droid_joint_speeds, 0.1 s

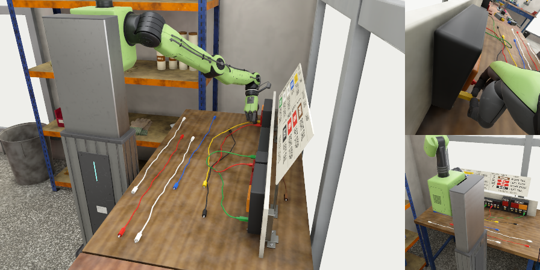R joints 45 33 21 -100 157, 406 -548 35, 2 -19 -98, -100 7 -4, 0, tips 15 39 106, 19 54 108, 7 45 63, -11 43 55. Torso joints 773. Base. Camera -1104 -697 697, 87 24 -44, 27 -96 0

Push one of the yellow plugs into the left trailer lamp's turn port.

[-0.01, -0.07, -0.01, -0.02, 0.05, 1.00, -0.006, -0.011, 0.005, -0.007, 0.012, 0.005, 0.000, 0.002, 0.013, 0.005, -0.005, 0.010, 0.030, 0.000, 0.000, -0.02]
